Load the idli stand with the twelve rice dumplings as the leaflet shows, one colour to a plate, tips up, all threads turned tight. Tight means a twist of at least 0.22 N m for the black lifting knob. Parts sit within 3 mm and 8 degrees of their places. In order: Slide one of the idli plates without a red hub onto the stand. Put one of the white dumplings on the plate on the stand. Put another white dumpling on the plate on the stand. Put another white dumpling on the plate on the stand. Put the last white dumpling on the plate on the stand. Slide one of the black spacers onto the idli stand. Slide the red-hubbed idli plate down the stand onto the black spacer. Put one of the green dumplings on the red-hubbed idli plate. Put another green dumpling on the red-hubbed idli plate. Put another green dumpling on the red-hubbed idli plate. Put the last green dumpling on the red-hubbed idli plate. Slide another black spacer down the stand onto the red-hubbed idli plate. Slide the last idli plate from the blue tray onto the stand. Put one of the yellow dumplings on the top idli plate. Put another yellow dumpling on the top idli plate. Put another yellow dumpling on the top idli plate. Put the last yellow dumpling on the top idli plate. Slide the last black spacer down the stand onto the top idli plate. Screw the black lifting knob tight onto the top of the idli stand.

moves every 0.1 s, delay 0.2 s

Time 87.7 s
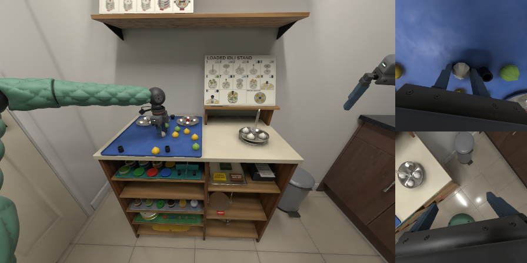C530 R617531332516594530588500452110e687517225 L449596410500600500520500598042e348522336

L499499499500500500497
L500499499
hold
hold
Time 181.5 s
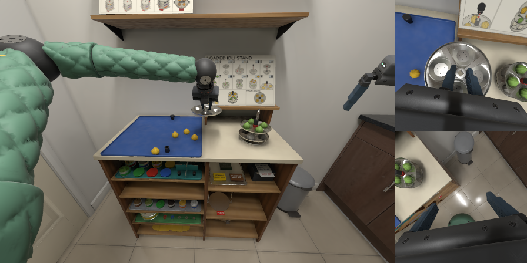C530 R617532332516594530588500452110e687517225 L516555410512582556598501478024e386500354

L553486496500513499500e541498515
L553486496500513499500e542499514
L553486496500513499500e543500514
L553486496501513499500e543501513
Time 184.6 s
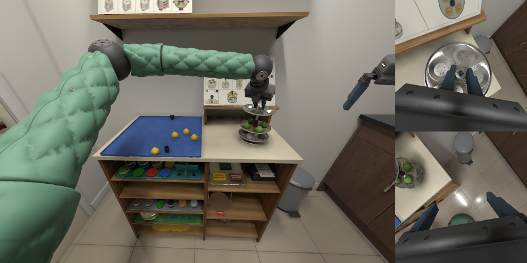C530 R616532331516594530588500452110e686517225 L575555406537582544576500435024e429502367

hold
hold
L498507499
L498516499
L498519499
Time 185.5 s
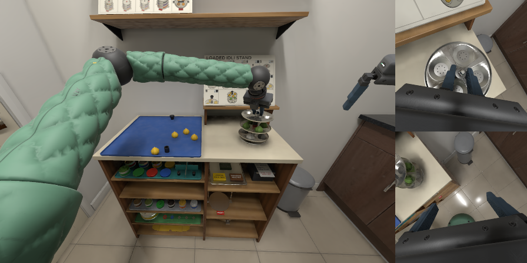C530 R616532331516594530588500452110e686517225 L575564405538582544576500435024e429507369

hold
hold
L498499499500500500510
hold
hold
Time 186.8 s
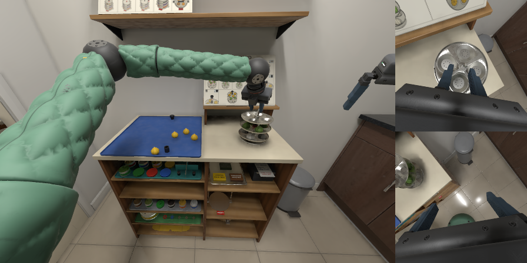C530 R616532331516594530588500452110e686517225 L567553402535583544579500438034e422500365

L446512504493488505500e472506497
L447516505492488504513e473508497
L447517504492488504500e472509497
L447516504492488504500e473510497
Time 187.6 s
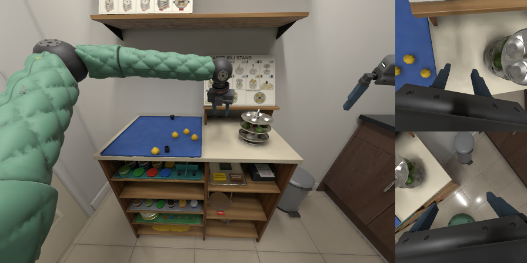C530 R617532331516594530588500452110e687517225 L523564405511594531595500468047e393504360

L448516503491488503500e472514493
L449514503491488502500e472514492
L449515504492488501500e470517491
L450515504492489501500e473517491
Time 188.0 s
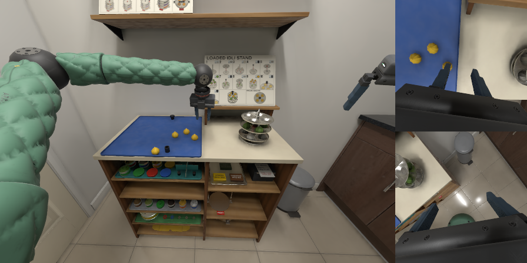C530 R617532331516594530588500452110e687517225 L501572407503598520599500485047e379509355

L448516503491488501500e473517490
L450515503491488501500e474517490
L453515503492489500500e476517490
L459517502493491500500e479517491
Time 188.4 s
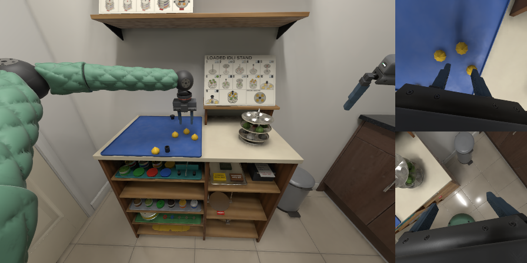C530 R617532331516594530588500452110e687517224 L479579409500600507600500503047e365516349

L474518501496494500500e488514496
L488517500498497500500e497510501
L497510499
hold
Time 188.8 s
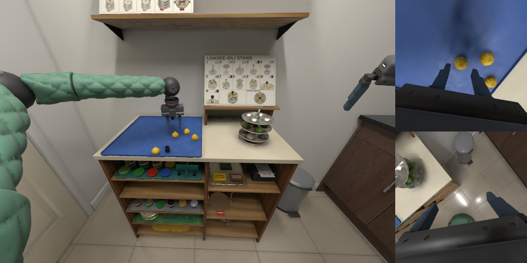C530 R617532332516594530588500452110e687517224 L467587410500600500599500513047e358521346

hold
hold
hold
hold
L500499500
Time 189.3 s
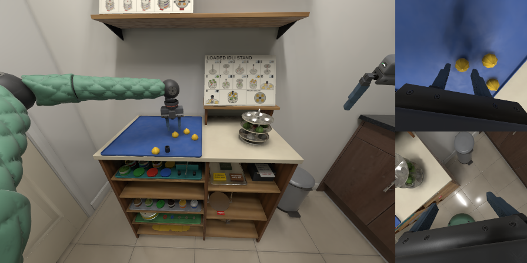C530 R617531332516594530588500452110e687517225 L467588410500600500599500513047e358522346

L501499500
hold
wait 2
L500509498500498500500
L500519498500497500500
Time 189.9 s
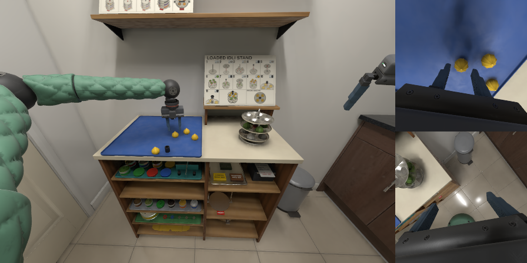C530 R617531332516594530588500452110e687517225 L468588410500600500599500513047e359522346

L500520499500497500500
L500515499500497499500
L500508499e504502504
hold
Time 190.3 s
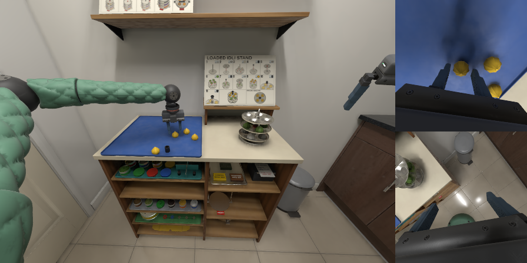C530 R617531332516594530588500452110e687517224 L468595409500600500599500517047e359525347

hold
L500499499500500500497
L500499499500500500496
hold
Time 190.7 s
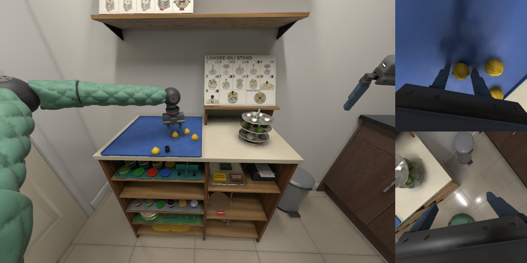C530 R617532331516594530588500452110e687517225 L468597409500600500598500518047e359524347

L499498499501500500497
hold
L499499499500500500497
hold
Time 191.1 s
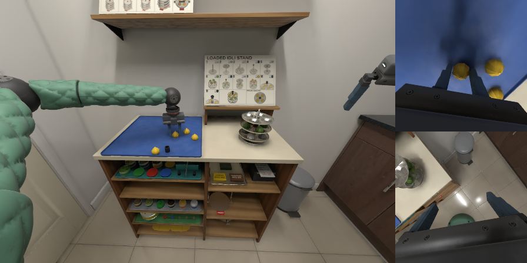C530 R617532332516594530588500452110e687517224 L468596409500600500598500518040e359524347

hold
hold
L499499500500500500497
L499499499500500500496
L500499499
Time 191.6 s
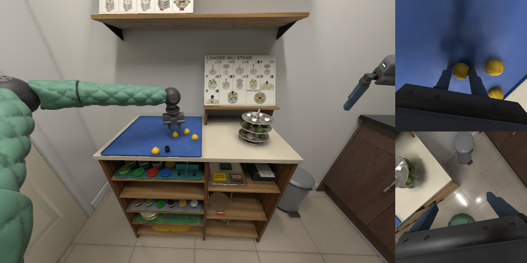C530 R617532332516594530588500452110e687517225 L468597409500600500598500518036e359524347

hold
L499497499
L500485499
L504471499500499500500
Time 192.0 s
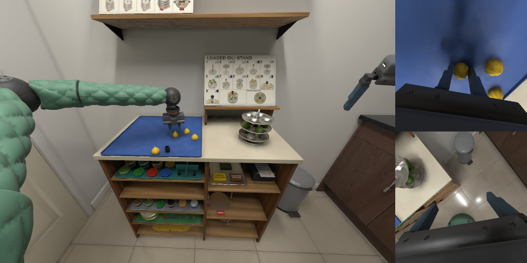C530 R617532332516594530588500452110e687517225 L468596409500600500598500518034e359524347

L517464499500496500500e518484508
L532465500500494500500e530479515
L545472501500492500500e540480521
L551481501500491500500e545484523
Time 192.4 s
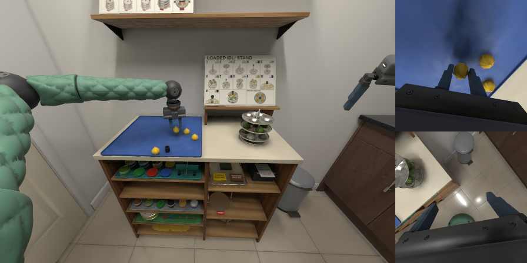C530 R617531331516594530588500452110e687517225 L474585409500600500598500522034e365518349

L553484501500490500500e549485523
L552484500500490500500e549486521
L551483500501490500500e549487519
L552483500501490499500e551489518
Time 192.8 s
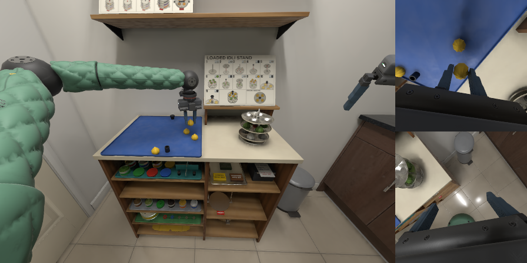C530 R617532332516594530588500452110e687517224 L495576410500600500594501535034e383510357

L553483500500490499500e552489516
L552485500500490500500e554490514
L552484501500490500500e555491512
L552484501500490499500e554493510
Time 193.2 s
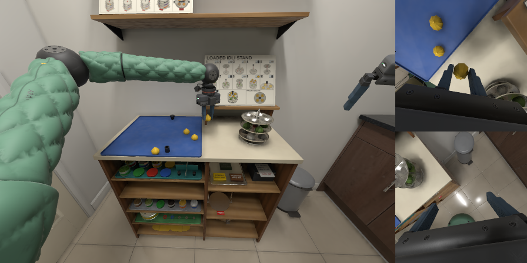C530 R617532331516594530588500452110e687517224 L521569410499600500586501550034e404504363

L551484500501491499500e554494508
L552484500501491500500e557496507
L552483500500490500500e558498505
L550486501500490499500e556499503
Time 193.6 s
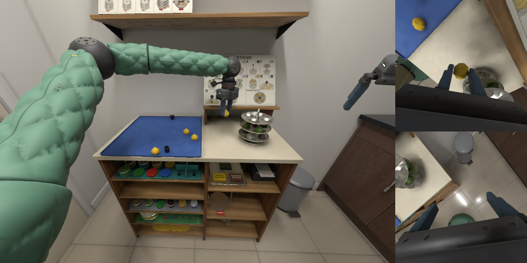C530 R616532331516594530588500452110e686517224 L542564411500600500579500561034e426499366

L544497500501492499500e551504503
L535508500501493500500e542509503
L519516500e527513505
L505517500e513514506
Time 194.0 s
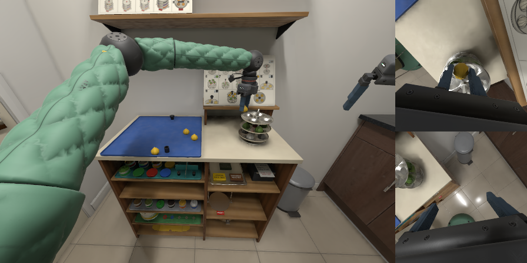C530 R616532331516594530588500452110e686517225 L562561411500600500570500571034e445499366

L498510500e506511504
L498502499500500499500e506507503
hold
hold
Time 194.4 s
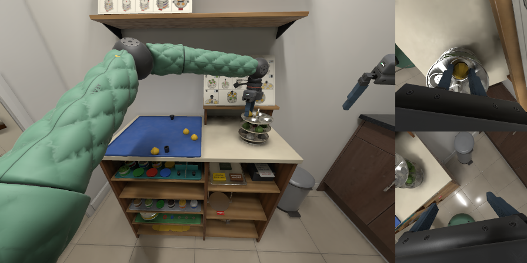C530 R616531331516594530588500452110e686516225 L566567411500600500569500573034e447500367

L499500499
L499501499500500500512
hold
hold
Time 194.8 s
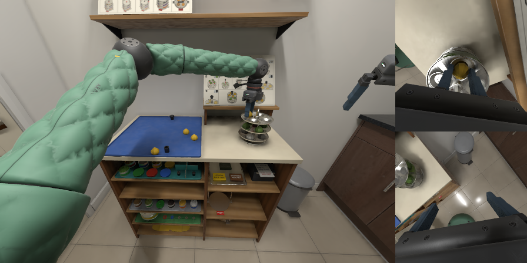C530 R616532331516594530588500452110e686517225 L566567411500600500569500573034e447501367

hold
L498496499
L497486499
L494477500500501500500
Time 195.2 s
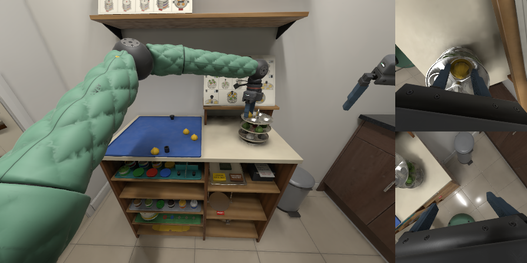C530 R616532331516594530588500452110e686517225 L566568411500600500569500573046e447501367

L478481501500505500500e488497499
L461493502500509500500e471502501
L451503503500511500500e461509503
L450510503500512500500e461512503
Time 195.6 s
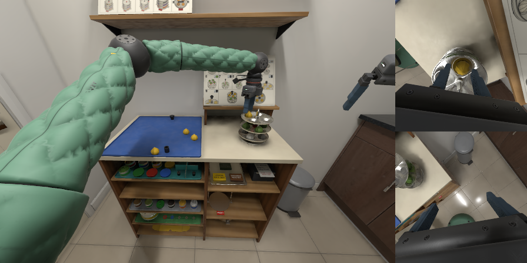C530 R616532331516594530588500452110e686517225 L557561412500600500574500568046e438498366

L451513503500512500500e461513502
L452513502500512500500e461514501
L451513502500512500500e461515500
L451513502500512500500e462516499
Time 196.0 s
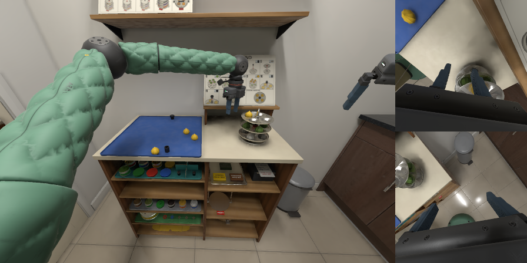C530 R616531331516594530588500452110e686517224 L539566413500600500583500555046e418502366

L450514502500512500500e462517498
L450514502500511500500e463517496
L450513503500511501500e464517495
L451513503500512501500e465516493
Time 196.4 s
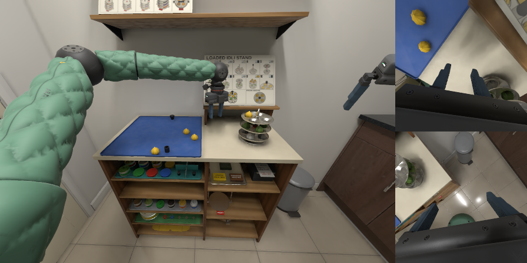C530 R616532331516594530588500452110e686517224 L518572415500600501592499539046e399508363

L451513503500512500500e465517492
L452513502499511500500e467518491
L454514502500511500500e470517491
L460515502500510500500e474516492
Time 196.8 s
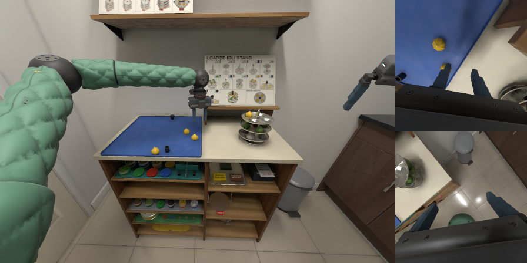C530 R617532331516594530588500452110e687517224 L497578416500600500597500522046e382514358

L475516501500506500500e486513497
L490516500
L497510499
hold
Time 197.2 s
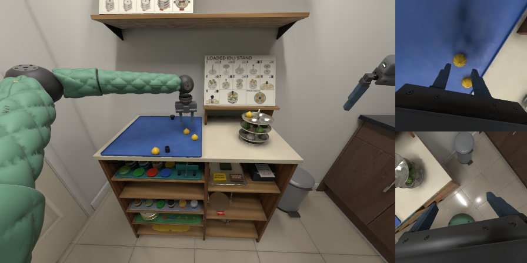C530 R617532331516594530588500452110e687517224 L484586417500600500599499511046e373519356

hold
hold
L499499500
hold
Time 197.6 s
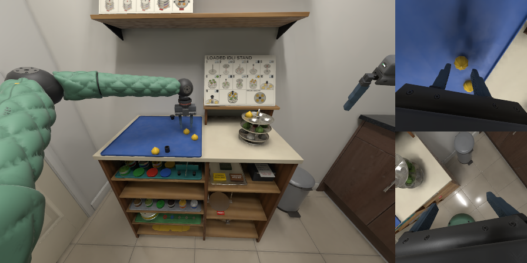C530 R617532331516594530588500452110e687517224 L483588417500600500599500511046e373520355

hold
L499499500
hold
hold
L499502500500504500500
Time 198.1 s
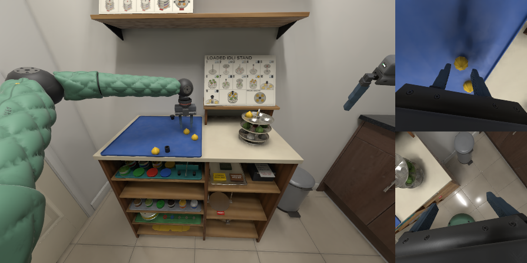C530 R617532331516594530588500452110e687517224 L483588418500600500599500511046e373520356

L498506502500508500500
L498511502500508500500
L498514502500507500500
L499515500500505500500
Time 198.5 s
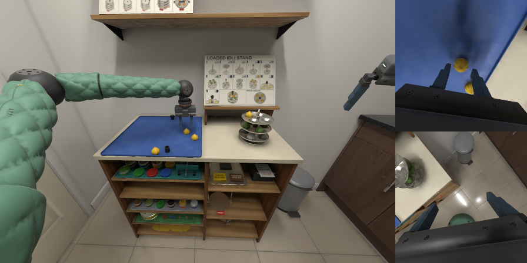C530 R617532331516594530588500452110e687517224 L483591418500600500600500502046e373522356

L499512500e506505505
L499507499
hold
L499499499
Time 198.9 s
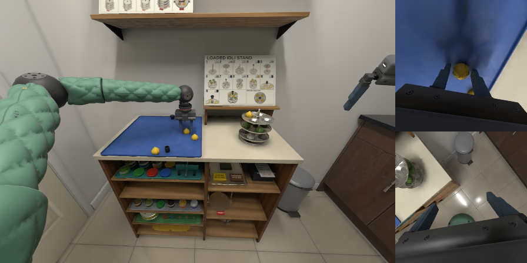C530 R617532331516594530588500452110e687517224 L483596419500600500600500498046e374523357

L499499500500500500497
L499499500500500500496
L499499499
L499499499500500500497
hold
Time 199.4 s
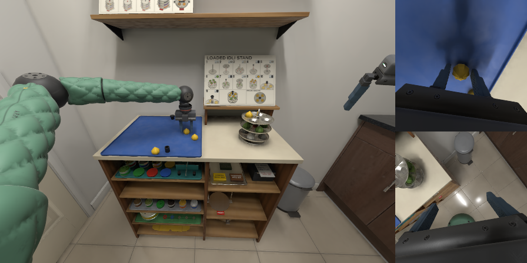C530 R617532331516594530588500452110e687517224 L483596419500600500600500498042e374523357

L499498499500500500497
hold
hold
L499499499500500499497
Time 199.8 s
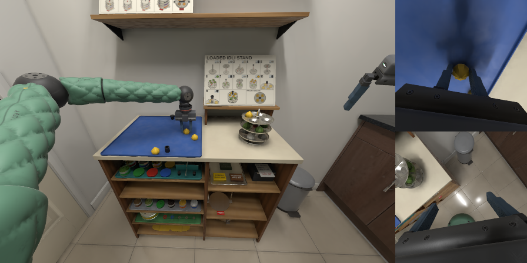C530 R617532331516594530588500452110e687517224 L483596419500600500600500498036e374523357

hold
hold
hold
L499499500501500500497
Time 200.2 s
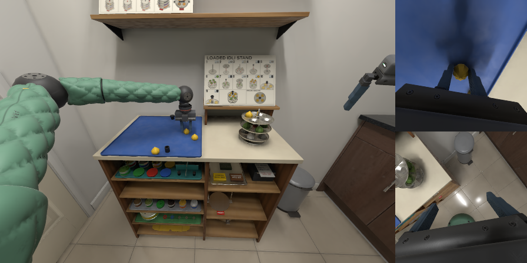C530 R617532331516594530588500452110e687517224 L483596419500600500600500498034e373524357

L499496500501500500496
L500485499500499500500
L503472498
L514464495500496500500e516484504
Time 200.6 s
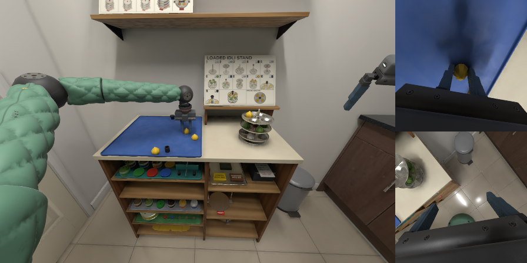C530 R617532331516594530588500452110e687517224 L483594419500600500600500499031e373523357

L528463491500493500500e526480508
L540469487500491500500e534482512
L546477486500489500500e539485514
L549481486500488500500e543485514
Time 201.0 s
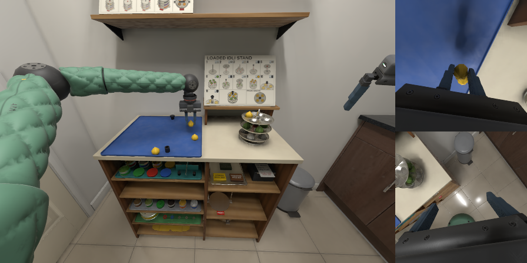C530 R617532331516594530588500452110e687517224 L497579415500600500599500510031e381515359

L548481486500488500500e544486513
L548480485500488500500e544486511
L548481485500488499500e545487510
L548481486500488499500e546487508
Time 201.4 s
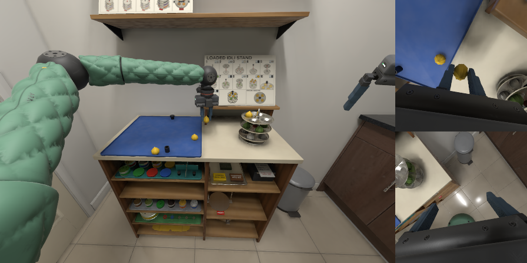C530 R617532331516594530588500452110e687517224 L519571409499600500596500528031e398507363

L547481486500488500500e547488507
L548480485500488500500e548488505
L548481485500488499500e548488503
L547481486500488499500e548490502
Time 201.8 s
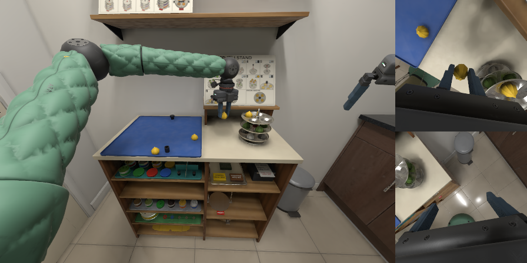C530 R617532331516594530588500452110e686517224 L538564403499600500590501543031e417499364

L548480486500488500500e551491501
L548481485500489500500e552492499
L548482486501489500500e552493497
L549489488501488499500e553497497
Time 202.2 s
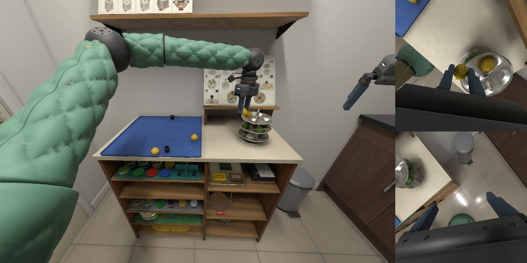C530 R616532331516594530588500452110e686517225 L559556397499600500581501559031e437494364

L547500492500489499500e552504498
L536517499500493500500e544514503
L524530506500496500500e533521507
L512528508e521521508
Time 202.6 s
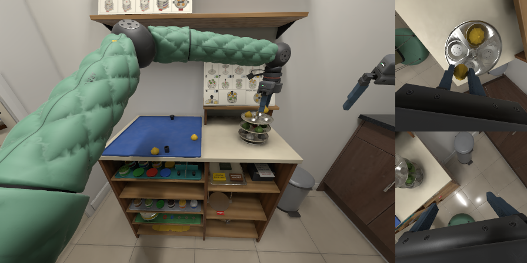C530 R616532332516594530588500452110e686517225 L578557395499600500571501570031e456493362

L505520505e514517506
L502508501
L500502499
hold
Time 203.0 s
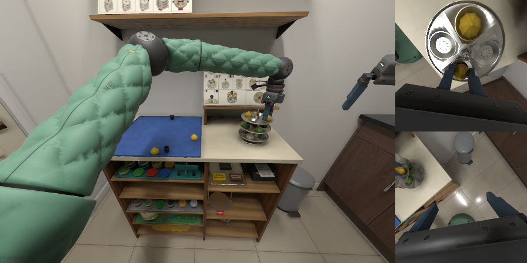C530 R616532331516594530588500452110e686516225 L583567397500600500570501571031e460498364

hold
hold
hold
L498497499
